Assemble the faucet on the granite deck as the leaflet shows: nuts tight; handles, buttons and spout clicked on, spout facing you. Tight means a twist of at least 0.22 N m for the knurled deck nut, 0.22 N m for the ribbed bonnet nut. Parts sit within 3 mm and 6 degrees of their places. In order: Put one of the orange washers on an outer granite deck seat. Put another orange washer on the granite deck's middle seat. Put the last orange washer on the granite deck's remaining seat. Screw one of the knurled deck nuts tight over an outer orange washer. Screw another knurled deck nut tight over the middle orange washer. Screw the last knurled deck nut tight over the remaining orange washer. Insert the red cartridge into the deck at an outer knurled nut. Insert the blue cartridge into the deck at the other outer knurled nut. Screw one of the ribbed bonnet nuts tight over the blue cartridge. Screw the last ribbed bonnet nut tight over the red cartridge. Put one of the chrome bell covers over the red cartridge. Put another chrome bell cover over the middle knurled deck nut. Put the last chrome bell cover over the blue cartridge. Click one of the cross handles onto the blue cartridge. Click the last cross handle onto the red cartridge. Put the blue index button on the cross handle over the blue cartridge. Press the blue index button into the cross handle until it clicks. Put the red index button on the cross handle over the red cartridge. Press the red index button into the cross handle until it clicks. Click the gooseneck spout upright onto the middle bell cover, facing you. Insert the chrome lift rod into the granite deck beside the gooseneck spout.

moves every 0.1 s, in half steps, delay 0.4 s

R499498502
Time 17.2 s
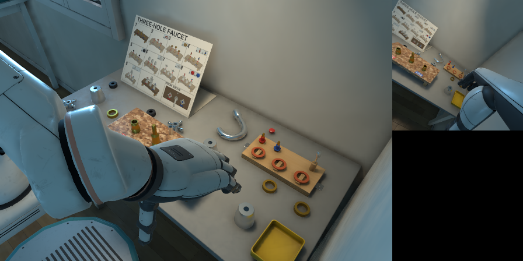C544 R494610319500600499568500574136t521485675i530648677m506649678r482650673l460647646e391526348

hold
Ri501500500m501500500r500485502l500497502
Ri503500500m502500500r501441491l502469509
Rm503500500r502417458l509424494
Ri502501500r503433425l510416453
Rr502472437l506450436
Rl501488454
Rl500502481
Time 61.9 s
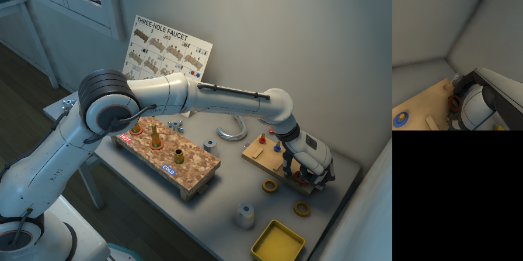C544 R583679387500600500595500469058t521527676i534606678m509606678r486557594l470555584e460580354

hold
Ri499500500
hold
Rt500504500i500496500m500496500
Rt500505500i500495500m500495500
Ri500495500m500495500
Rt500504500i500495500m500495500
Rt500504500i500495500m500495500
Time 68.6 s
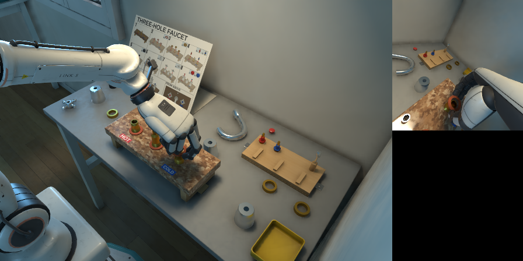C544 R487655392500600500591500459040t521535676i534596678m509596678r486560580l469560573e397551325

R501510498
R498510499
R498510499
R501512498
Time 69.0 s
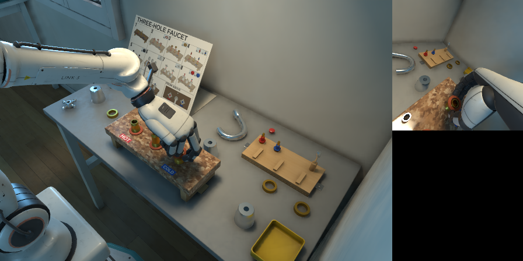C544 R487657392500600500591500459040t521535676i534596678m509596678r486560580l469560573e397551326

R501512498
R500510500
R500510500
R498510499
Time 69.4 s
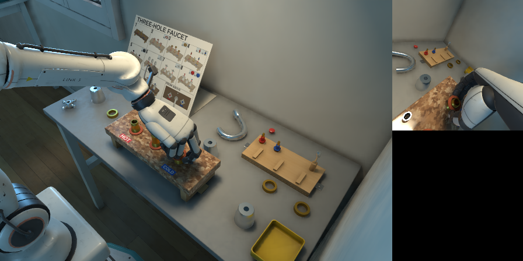C544 R487659392500600500591500459040t521535676i534596678m509596678r486560580l469560573e398551326

R499508497
R501506498
R501506498
R500506500
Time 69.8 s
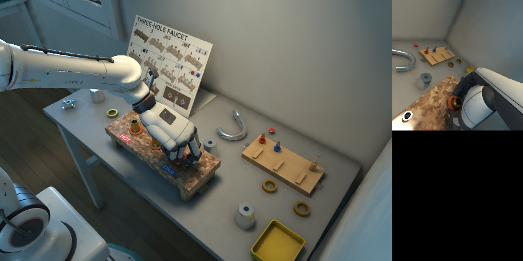C544 R487662392500600500591500459040t521535676i534596678m509596678r486560580l469560573e399551327

R500506500
R500500500
Rt503509499m500495498r499501499
hold
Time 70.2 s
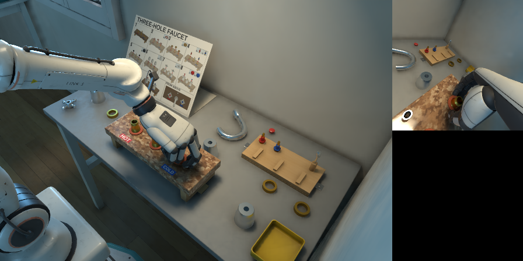C544 R487664392500600500591500459040t521535676i534596678m509596678r486560580l469560573e399551328

hold
hold
hold
R500498500t502508498m500496499
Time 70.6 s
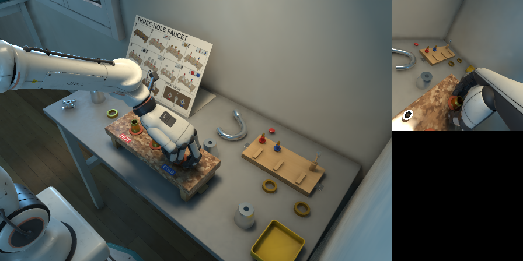C544 R487664392500600500591500459039t521535676i534596678m509595677r486561579l469560573e399551328

Rt501504500i500498500m500498500
Rt499500500i500501500m500501500
Rt499499500
Rt500499500i500502500m500502500
Rt500498500i500502500m500502500
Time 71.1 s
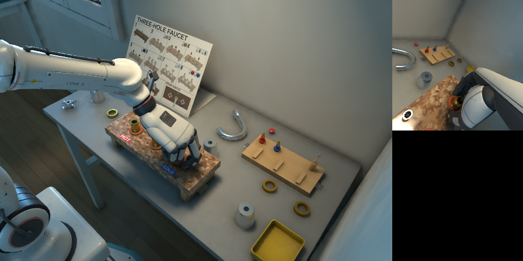C544 R487664392500600500591500459040t522534676i534596678m509595677r485561579l469560573e399551328

Rt500496500i500504500m500504500
Rt500497500i500504500m500504500r500500501l500500501
Rt500499500m500504500r501496504l500500504
Rr500497509l501497507
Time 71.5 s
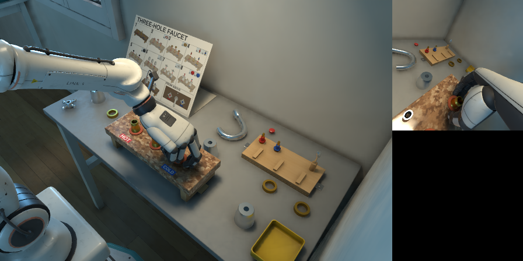C544 R487664392500600500591500459044t521532677i534598678m509597678r485561579l469560573e399551328

R499496497i500501500r500499506l502495506
R499478497r500500504l501497505
R501454498500498500500t500499500i500502500m500501500r500500503l501498504
R500426500500488500500i500501500r500500503l501500503
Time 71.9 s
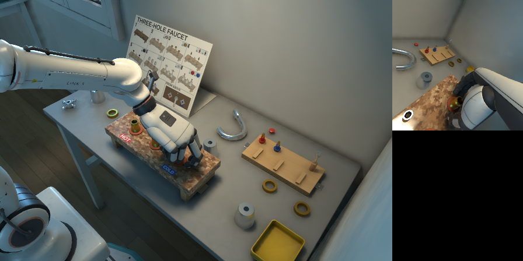C544 R487664392500600500591500459051t521529677i534602678m509602678r486558582l468560575e399551328

R498410499500478500500r500500503l501500502
R495408502500474500500r500500503l500501502
R488422510499476502500r500500503
R474446530499476502500l500500501
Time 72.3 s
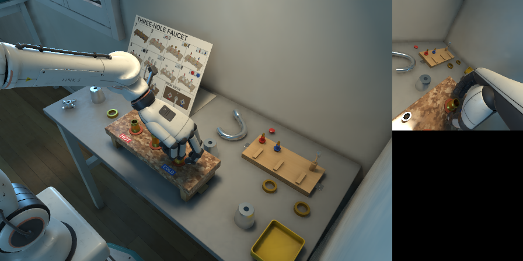C544 R487657392500600500592500460053t521529677i534604678m509603678r486557590l470555582e398551326

R456466550500474500500
R440488564500472500500
R431506573502470501500
R429522577501468503500
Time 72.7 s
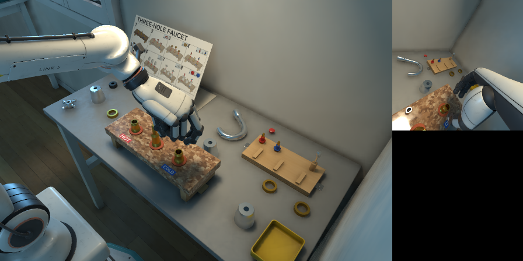C544 R485639394500600500598500478053t521529677i534604678m509604678r486557593l470556585e390552317

R429528577501468503500
R429532577501468503500
R430532575503468504500
R431534573503468504500
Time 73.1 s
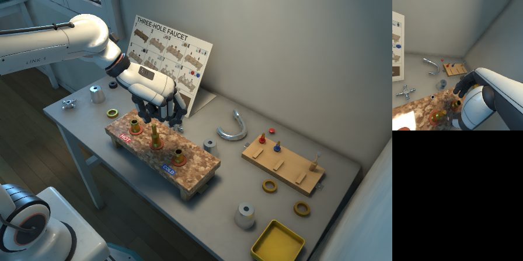C544 R471637408501600499600499500053t521529677i534604678m509604678r486557594l470555585e391553313

R431534573504468502500
R430536575504468502500
R431534573503468504500
R430534575503466504500
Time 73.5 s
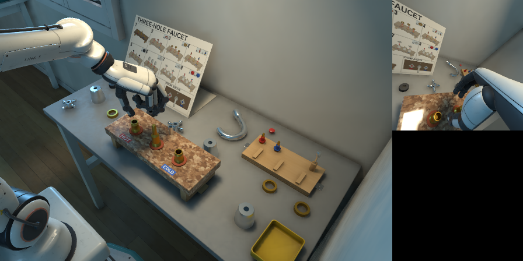C544 R456644425501600498597499523053t521529677i534604678m509604678r486557594l470555585e396552317

R431534573503468504500
R431536573503468504500
R431536573504468502500
R434540572504468502500
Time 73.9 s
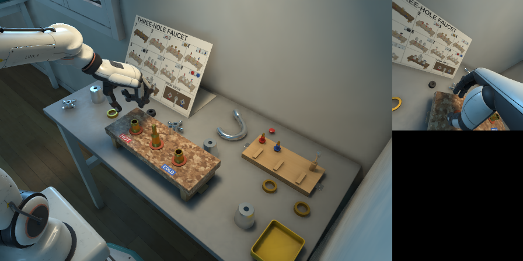C544 R441651441501600498589500546053t521529677i534604678m509604678r486557594l470555585e399551325

R435546569503468504500
R445550558503470504500
R457554546504474502500
R477558524504480502500
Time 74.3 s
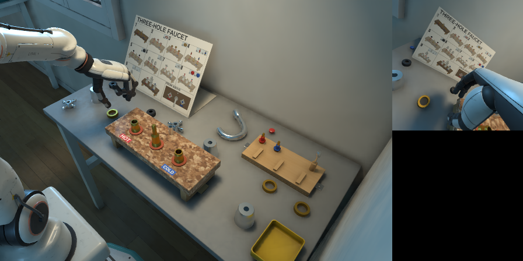C544 R425658457501600498575500566053t521529677i534604678m509604678r486557594l470555585e400552336

R492558507504482502500
R501546498504486502500
R502532496504492502500
R502520496
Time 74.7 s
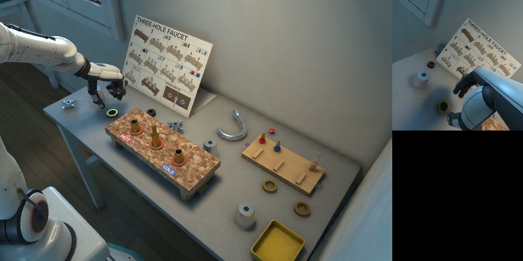C544 R415670469501600498559501581053t521529677i534604678m509604678r486557594l470555585e399554349

R501510498
hold
hold
hold
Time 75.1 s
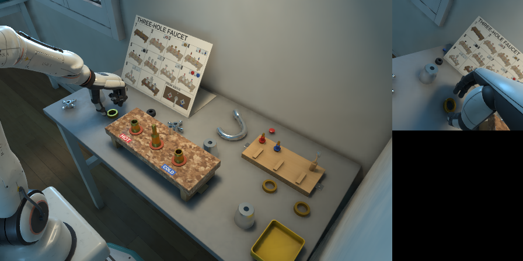C544 R414679469501600499552500586053t521529677i534604678m509604678r486557594l470555585e400555354

R499500497
R496504498
R496508500
R496510498
R499510497
R501510498
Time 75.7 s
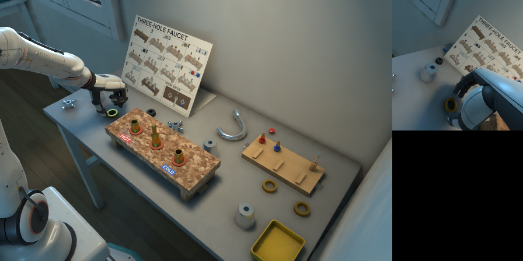C544 R414680469501600500552500585053t521529677i534604678m509604678r486557594l470555585e400555354

R501510498
R502508496
R502504496
R501504498
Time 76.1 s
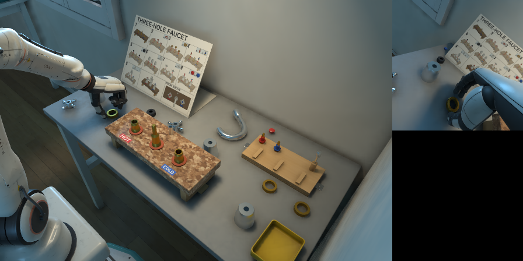C544 R413682470500600500552500586053t521529677i534604678m509604678r486557594l470555585e400556356

R501506498
R501506498
R501498498
hold
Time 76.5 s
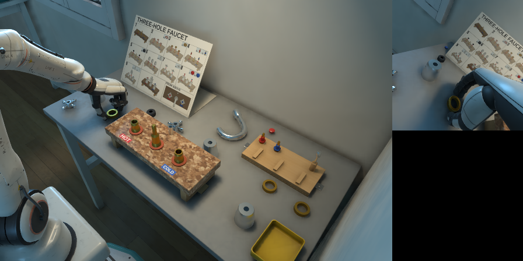C544 R413684469500600500552500586053t521529677i534604678m509604678r486557594l470555585e400556357

hold
hold
hold
hold
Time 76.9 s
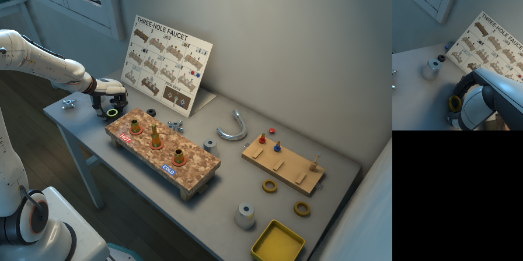C544 R413685470500600500552500585053t521529677i534604678m509604678r486557594l470555585e400556358

Rt500502500i500499500m500499500
Rt500506500i500495500m500495500
hold
Rt500505500i500495500m500495500
Rt500505500i500495500m500495500
Ri500495500m500495500
Rt500505500i500495500m500495500
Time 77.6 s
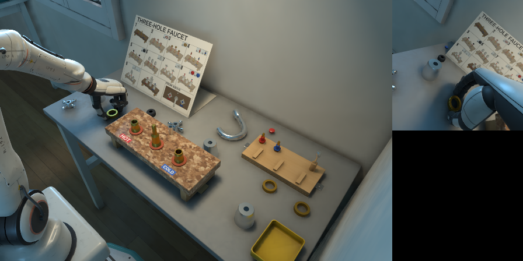C544 R413685470500600500552500585047t521532677i534601678m509600678r486557594l470555585e400556358

Rt500504499i499499500m500499500
Rt501509498i499497499m500498499r500500497l501501497
Rt501514496i499495498m499496497r500500496l501501496
Rt501513497m499495498r500500496
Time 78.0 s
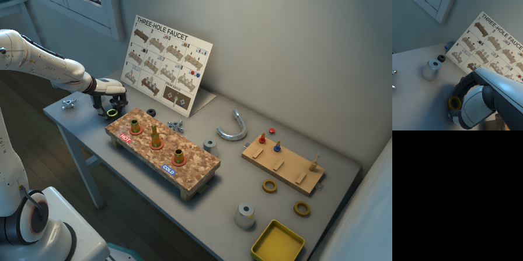C544 R413685470500600500552500585038t521536677i534595678m509595678r486557594l470555585e400556358

Rt501513497i499493498m500493498r500500496l501501496
Rr500500496
Rr500501496l500501497
Rr500501496l500500497
Rr499501496l500501497
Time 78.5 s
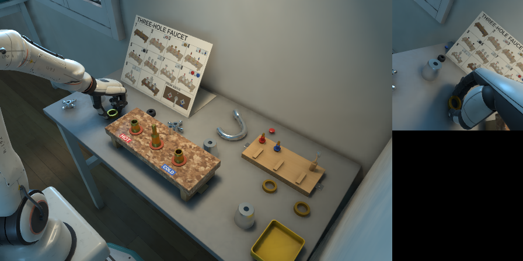C544 R413685470500600500552500585036t521538676i534596678m509596677r486557590l470556581e400556358

R501484498500498500500
R499466497500496500500r499501497l500501497
R502448496502492501500
R503438495499488502500r500502498l500501498
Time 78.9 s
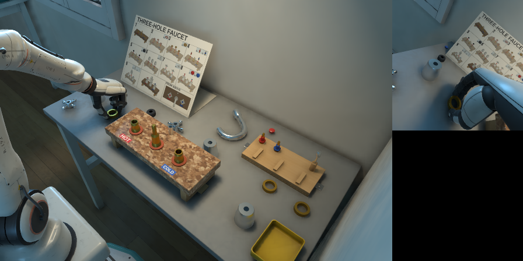C544 R413685470500600500552500585036t521538676i534595678m509595678r486558585l470558577e400556358

R513434482499486502500
R527436464500484500500
R537444447500482500500t500512497r500501499
R543450439499482502500
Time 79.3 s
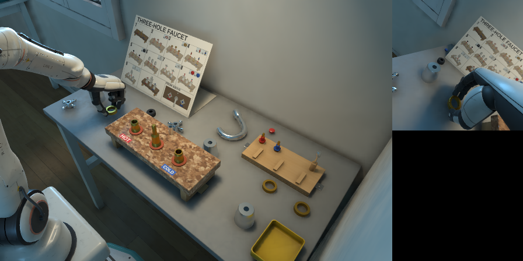C544 R413679469501600500549500587036t521538676i534595678m509595678r486559581l469559573e400555353

R546456438499482502500
R546460438499480502500
R547462436497482501500
R550464435497482501500
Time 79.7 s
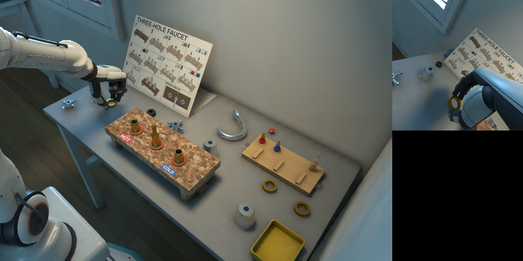C544 R418665463501600500538499592036t521538676i534595678m509595678r486560580l469560573e401552339

R550464433499482502500
R551466432499480502500
R555466429497480501500
R552470434497482501500
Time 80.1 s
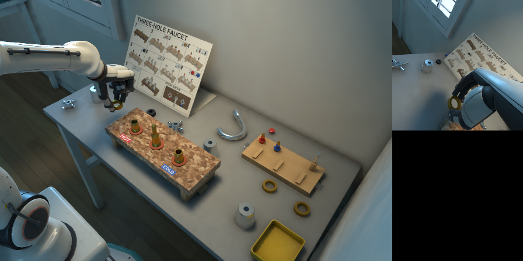C544 R428657450500600501525499597036t521538676i534595678m509595678r486561580l469560572e398551325

R543476443497484501500
R534490459497488501500
R521506475496492500500
R512518486496494500500
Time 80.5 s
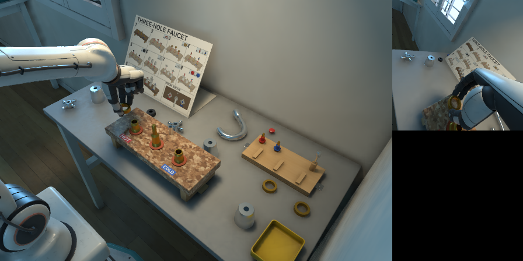C544 R440649435500600501511499599036t521537676i534595678m509595678r486561580l469560572e392552316

R505522494
R501518498
R500510500
hold
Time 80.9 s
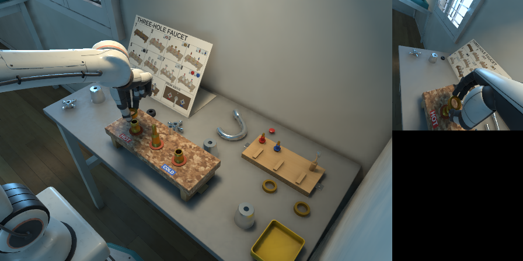C544 R447647426500600501501499600036t521537676i534595678m509595678r486561579l469560572e389553316

R499500497
hold
hold
hold
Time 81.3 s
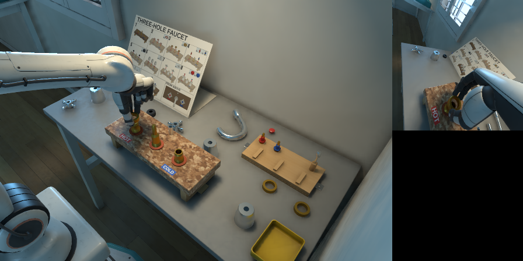C544 R448651425500600500500500600036t521537676i534595678m509595678r486561579l469560572e390552318

R503502499t502513498
R505506498
R505508498
R503510499
R500510500
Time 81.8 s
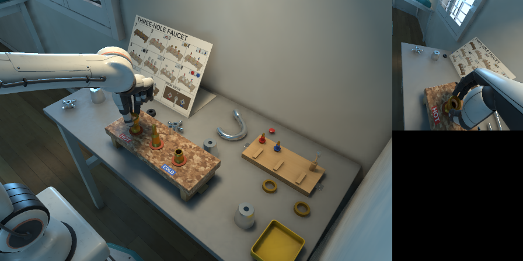C544 R447651425500600500500500600036t521537676i534595678m509595678r486561579l469560572e390552317

R500510500
R501508498
R499510497
R499510497
